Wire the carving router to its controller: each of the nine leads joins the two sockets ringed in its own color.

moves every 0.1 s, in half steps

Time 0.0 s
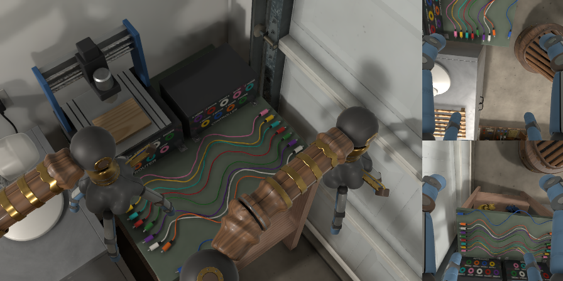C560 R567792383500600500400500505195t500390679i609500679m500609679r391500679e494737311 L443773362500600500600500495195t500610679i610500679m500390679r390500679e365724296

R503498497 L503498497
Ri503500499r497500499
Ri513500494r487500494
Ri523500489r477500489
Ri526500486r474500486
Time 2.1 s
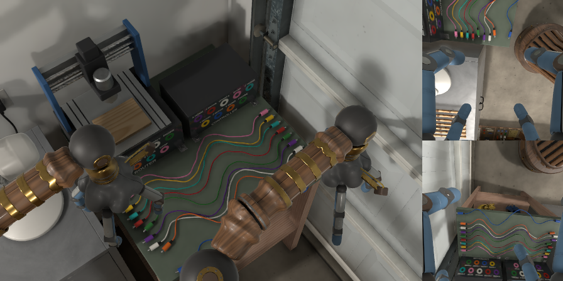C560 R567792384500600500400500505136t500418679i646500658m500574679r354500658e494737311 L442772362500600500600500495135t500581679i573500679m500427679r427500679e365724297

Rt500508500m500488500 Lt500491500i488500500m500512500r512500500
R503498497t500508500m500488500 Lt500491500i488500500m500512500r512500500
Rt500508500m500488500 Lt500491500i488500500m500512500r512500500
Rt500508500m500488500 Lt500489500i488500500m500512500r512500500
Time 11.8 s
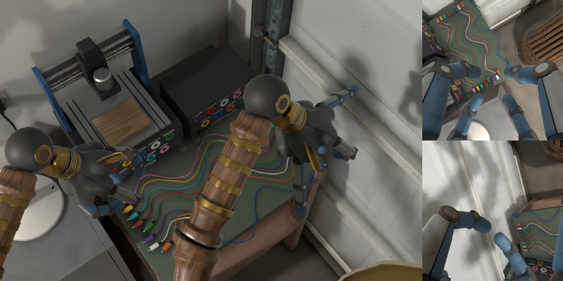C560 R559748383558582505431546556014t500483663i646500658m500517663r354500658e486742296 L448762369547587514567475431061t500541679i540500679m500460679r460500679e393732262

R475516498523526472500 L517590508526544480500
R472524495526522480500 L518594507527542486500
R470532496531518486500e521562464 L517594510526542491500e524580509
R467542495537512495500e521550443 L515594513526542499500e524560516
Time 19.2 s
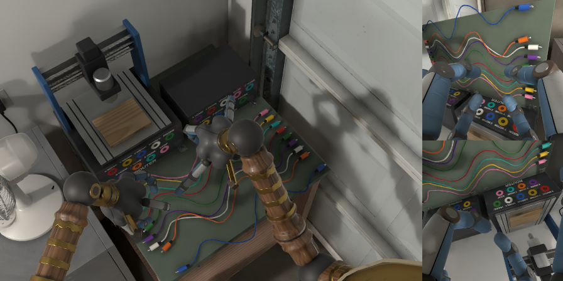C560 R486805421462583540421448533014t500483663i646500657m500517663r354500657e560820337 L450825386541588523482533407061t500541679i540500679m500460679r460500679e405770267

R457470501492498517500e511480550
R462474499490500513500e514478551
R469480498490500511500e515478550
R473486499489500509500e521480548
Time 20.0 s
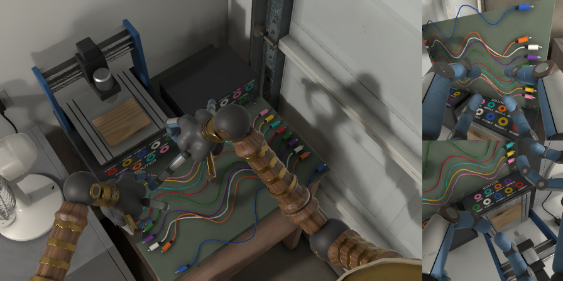C560 R472801419453583528429445543014t500483663i646500657m500517663r354500657e569812356 L450825386541588523482533407061t500541679i540500679m500460679r460500679e405769267

R501514497485502500500e534480542
R507518497486502498500e536478541
R512520497488504497500e536478541
R516522497487504495500e536476541
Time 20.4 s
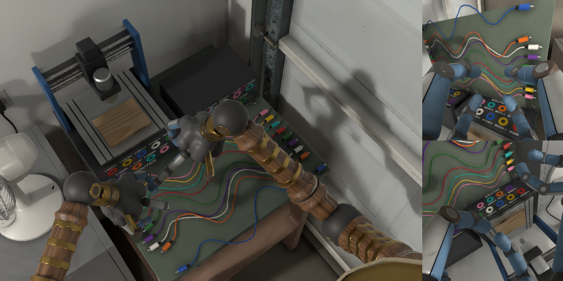C560 R473805418455587521429451551014t500483663i646500657m500517663r354500657e577808364 L450826387541588523482533407061t500541679i540500679m500460679r460500679e405770267

R521524497485502491500e536470541
R524524500486500489500e536464543
R529526500490498487500e537464545
R534524503492498486500e537462545
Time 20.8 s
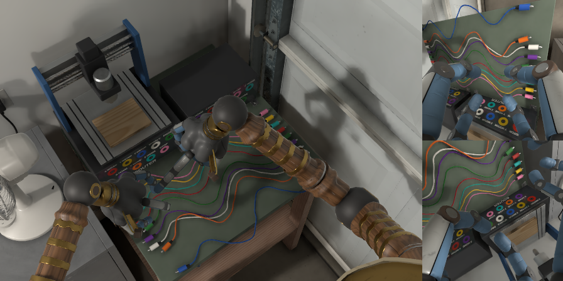C560 R478811418462592513426461555014t500483663i646500657m500517663r354500657e586802373 L450826387541588523482533407061t500541679i540500679m500460679r460500679e405770267

R539522505493498484500e535460544
R542520506493496484500e531458541
R543520507493496484500e527458536
R543518509495498483500e525460533
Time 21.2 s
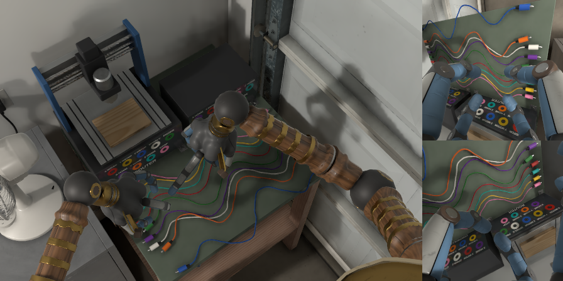C560 R487817420473596508421474556014t500483663i646500657m500517663r354500657e594794381 L450825387541588523482533407061t500541679i540500679m500460679r460500679e405770267

R543516509495498485500e524462529
R543516509495498485500e523464527
R543514507495500485500e519466524
R543512507496500486500e519468522
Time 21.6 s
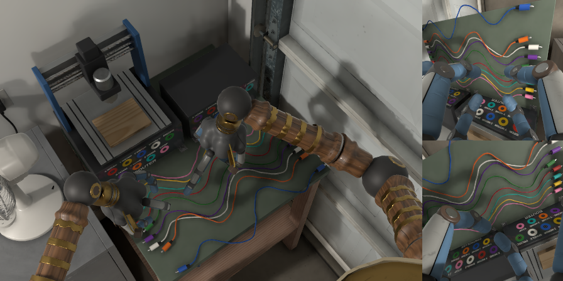C560 R497821422485599505418485556014t500483663i646500657m500517663r354500657e601787386 L450826387541588523482533407061t500541679i540500679m500460679r460500679e405770267

R541510508496500486500e517470519
R538510507495500489500e514474516
R535510504496500491500e513476514
R532508503498500490500e510478513
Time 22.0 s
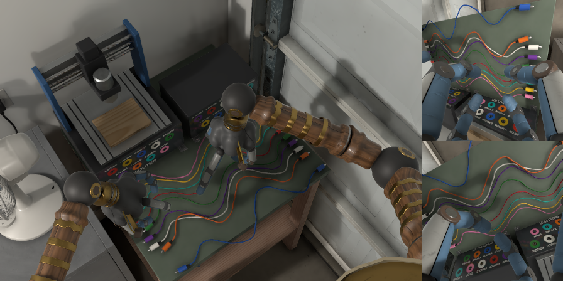C560 R506824424493600502418493556014t500483663i646500657m500517663r354500657e606782389 L450825387541588523482533407061t500541679i540500679m500460679r460500679e405770267

R528506503499500492500e505480511
R523504503497502493500e504484509
R519504503498502495500e501488508
R514502502498500496500e501490506
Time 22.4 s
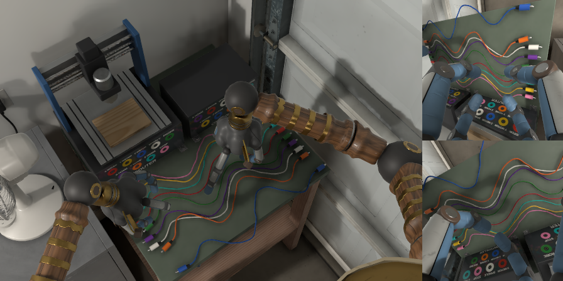C560 R511826425498600500418499557014t500483663i646500657m500517663r354500657e608779391 L450826387541588523482533407061t500541679i540500679m500460679r460500679e405770267

R509500500
hold
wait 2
R501498497
hold
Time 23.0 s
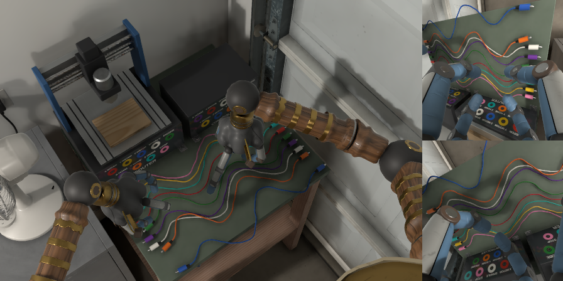C560 R512826425499600500418500557014t500483663i646500657m500517663r354500657e609778391 L450825387541588523482533407061t500541679i540500679m500460679r460500679e405770267

R499496494
R499496492
hold
hold
hold
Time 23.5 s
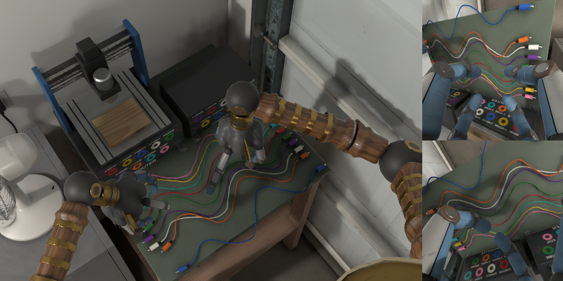C560 R512826424499600500418500557014t500483663i646500657m500517663r354500657e609778391 L450825387541588523482533407061t500541679i540500679m500460679r460500679e405770267

Le513518505
Le527544506
Le536556508
Le540556511
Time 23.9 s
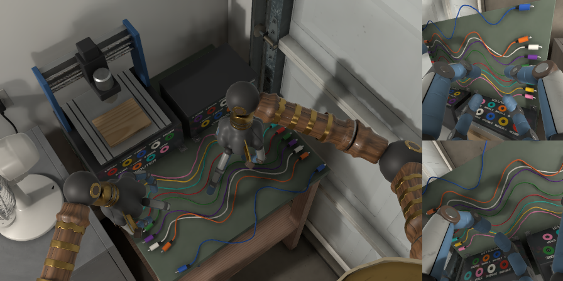C560 R512826424499600500418500557014t500483663i646500657m500517663r354500657e609778391 L450825387541588523482533407061t500541679i540500679m500460679r460500679e410777267

L504498498501500502500e542552512
Le543550514
Le544546516
Le545542517
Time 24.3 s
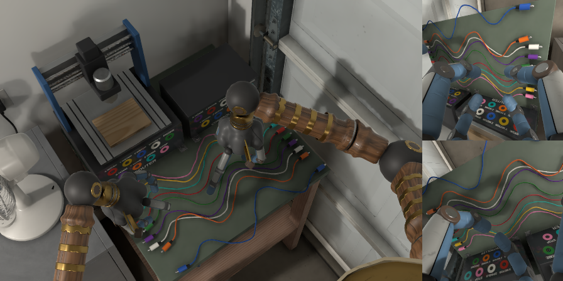C560 R512826424499600500418500557014t500483663i646500657m500517663r354500657e609778391 L451825387541588524482533407061t500541679i540500679m500460679r460500679e419789268

Le545538517
Le546536519
Le546532519
Le544528520
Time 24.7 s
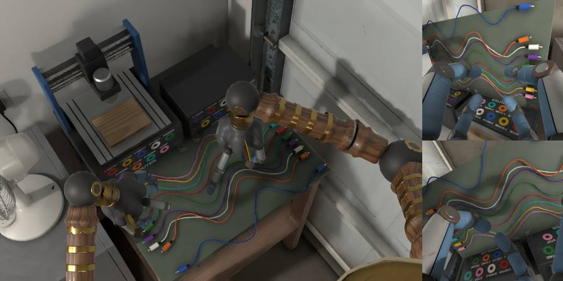C560 R512826424499600500418500557014t500483663i646500657m500517663r354500657e609778391 L450825387541588524482533407061t500541679i540500679m500460679r460500679e429797271

Le544524520
Le545522522
Le543520523
Le540518522
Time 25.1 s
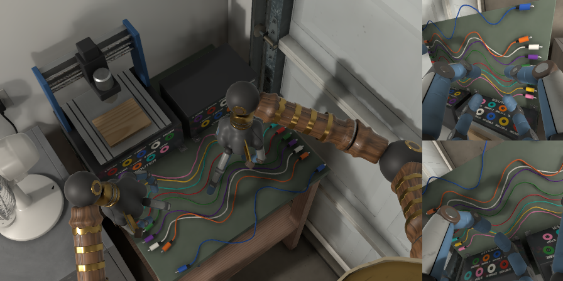C560 R512826424499600500418500557014t500483663i646500657m500517663r354500657e609778391 L450825387541588524482533407061t500541679i540500679m500460679r460500679e439803275

Le540514522
L499498498e540512522
Le538510522
Le538508522
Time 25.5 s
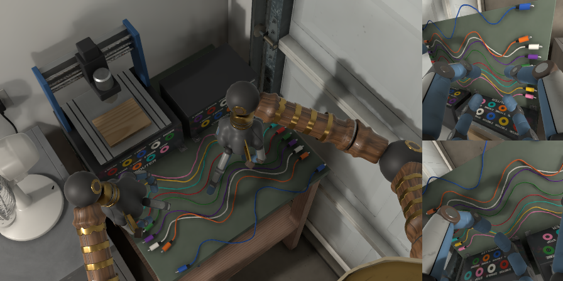C560 R512826424499600500418500557014t500483663i646500657m500517663r354500657e609778391 L450825387541588524482533407061t500541679i540500679m500460679r460500679e448807278

hold
L501500497
hold
hold
